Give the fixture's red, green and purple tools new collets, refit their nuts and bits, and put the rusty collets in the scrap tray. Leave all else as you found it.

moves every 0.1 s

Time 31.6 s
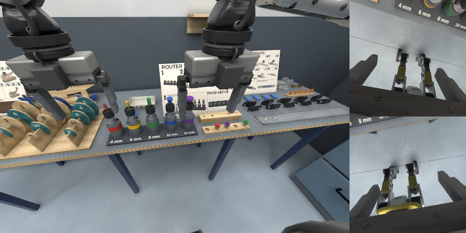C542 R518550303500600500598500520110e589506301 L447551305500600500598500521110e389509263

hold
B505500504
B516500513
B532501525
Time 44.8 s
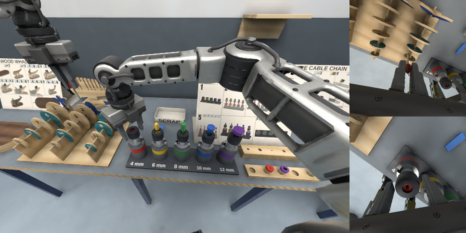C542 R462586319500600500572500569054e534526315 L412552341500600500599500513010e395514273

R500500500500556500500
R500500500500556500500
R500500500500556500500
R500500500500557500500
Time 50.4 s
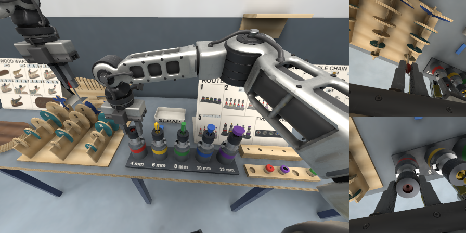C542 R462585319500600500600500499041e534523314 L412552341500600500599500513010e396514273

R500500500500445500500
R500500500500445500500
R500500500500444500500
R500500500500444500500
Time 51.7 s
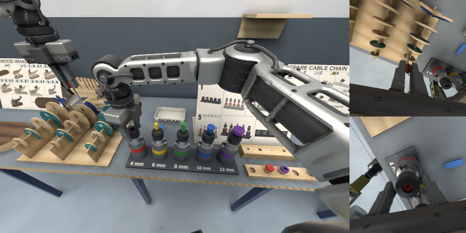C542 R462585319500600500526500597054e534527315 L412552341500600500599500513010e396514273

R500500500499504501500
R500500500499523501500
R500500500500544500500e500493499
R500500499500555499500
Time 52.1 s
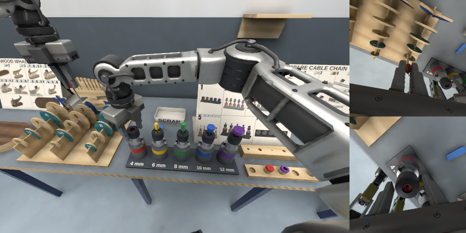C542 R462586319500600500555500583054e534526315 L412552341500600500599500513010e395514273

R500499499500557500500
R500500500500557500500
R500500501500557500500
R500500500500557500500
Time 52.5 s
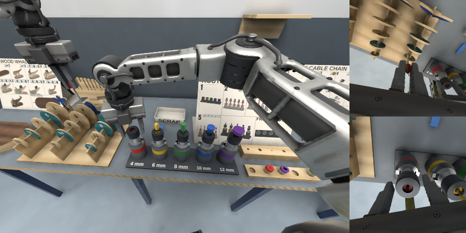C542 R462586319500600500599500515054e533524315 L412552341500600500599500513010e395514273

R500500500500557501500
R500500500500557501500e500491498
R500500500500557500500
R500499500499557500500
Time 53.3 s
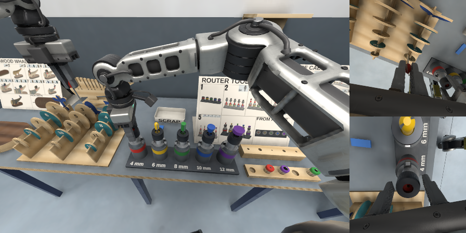C542 R462585319500600500514500401054e533518313 L412551341500600500599500513010e396514273

R500500500500557500500e498488496
R500500500500557500500
R500500500500557500500
R500500500500557500500
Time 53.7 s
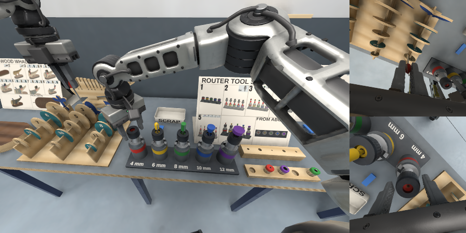C541 R462585319500600500437500423054e532514312 L412552341500600500599500513010e396514273

R500500500500557500500
R500500499500557500500
R500500500500557500500
R500499500500557500500
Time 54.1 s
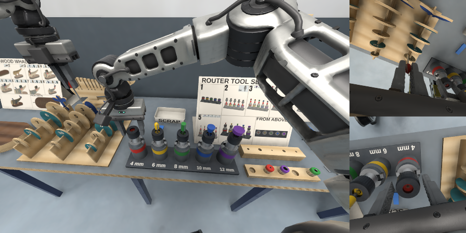C542 R462585319500600500400500506054e531510310 L412552341500600500599500513010e396514273

R500500500500557500500
R500500500500557500500e494486492
R500500500500555500500
R500500500500549500500
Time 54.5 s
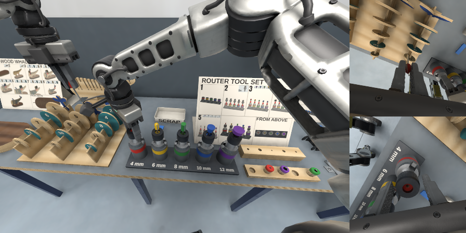C542 R462586319500600500437500578054e528505307 L412552341500600500599500513010e396514273

R500500500500541500500
R500499500500524500500
R500500500500509500500
hold
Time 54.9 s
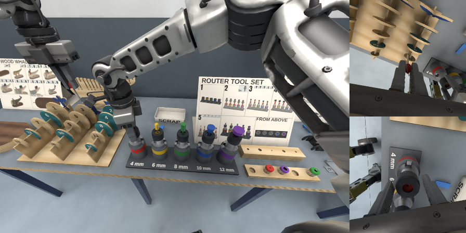C542 R462585319500600500471500596054e527503305 L412552341500600500599500513010e396514273

R500500500500500500460
R500500500500499500460
R500500499500499500460
hold
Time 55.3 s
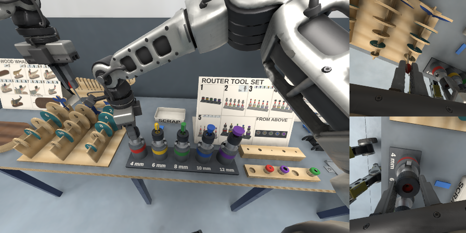C542 R462586319500600500472500596041e527503305 L412552341500600500599500513010e395514273

R500500500500496500500
R500500500500477500500
R500500500500457500500
R500500500500447500500
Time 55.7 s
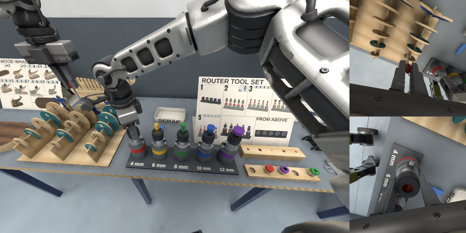C542 R462586319500600500451500587041e528505307 L412552341500600500599500513010e395514273

R500500500500445500500
R500500500500444500500
R500500500500444500500
R500500499500444500500
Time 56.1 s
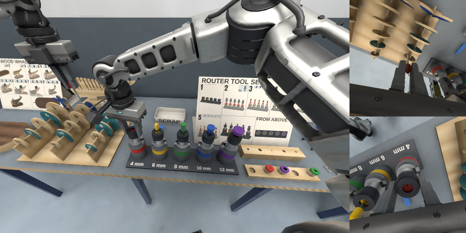C542 R462586319500600500401500514041e531510310 L412552341500600500599500513010e395514273

R500500499500444500500
R500500500500444500500
R500500500500444500500
R500500500500444500500
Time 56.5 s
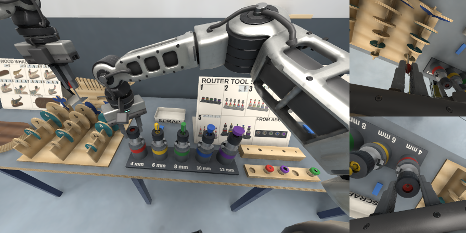C542 R462585319500600500422500437041e532515312 L412552341500600500599500513010e395514273

R500499500500445500500
R500499500500445500500e502506502
R500499500501444500500
R500499500501444500500
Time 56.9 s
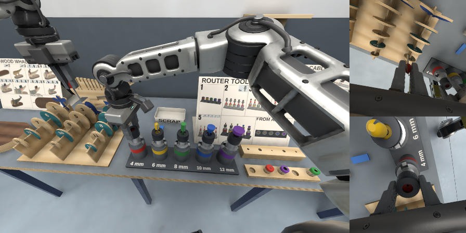C542 R462585319500600500492500400041e533518313 L412552341500600500599500513010e396514273

R500500500500444500500
R500500500500444500500
R500499500500444500500
R500499500500444500500
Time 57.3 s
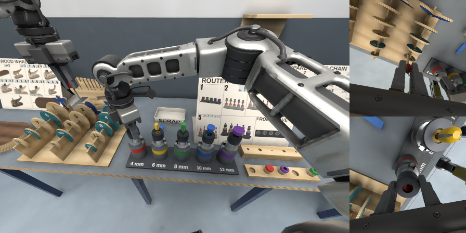C542 R462585319500600500560500420041e533522314 L412552341500600500599500513010e396514273

R500499500500444500500e501504501
R500499500500444501500
R500499500500444501500
R500499500501444500500
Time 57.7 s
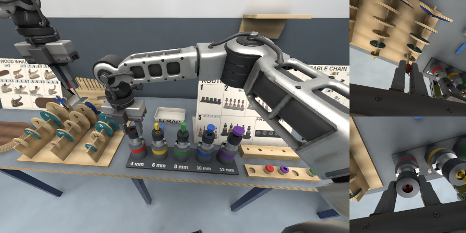C542 R462585319500600499600500500041e534524315 L412552341500600500599500513010e396514273

R500500500501444500500
R500499500500445500500
R500499500500445500500
R500499500500444500500
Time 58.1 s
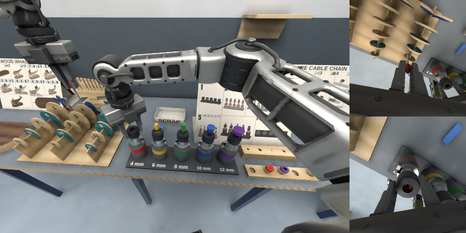C542 R462585319500600500569500572041e534527315 L412552341500600500599500513010e395514273

R500499500500447500500
R500499500500467500500
R500499500500488500500
hold
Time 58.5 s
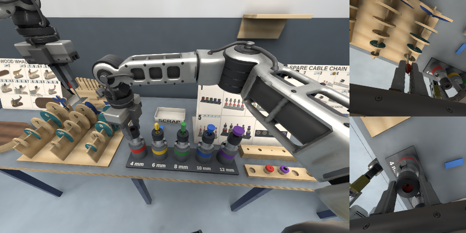C542 R462585319500600500526500597041e534528315 L412552341500600500599500513010e396514273

hold
R500500500500500500513
hold
hold
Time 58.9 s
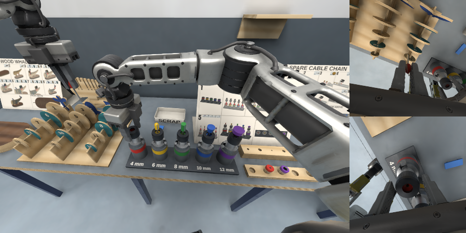C542 R462585319500600500525500597054e534528315 L412552341500600500599500513010e395514273

hold
R500500500500504500500e500495499
R500500500500523500500
R500500500500544501500
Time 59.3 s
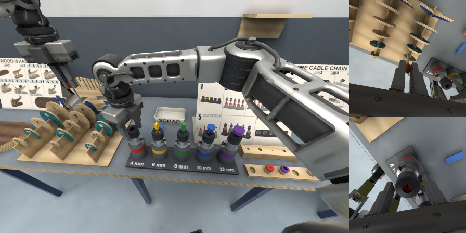C542 R462585319500600500546500589054e534526315 L412551341500600500599500513010e396514273

R500500500500555501500
R500500500500557500500
R500500500499557500500
R500500500499557500500
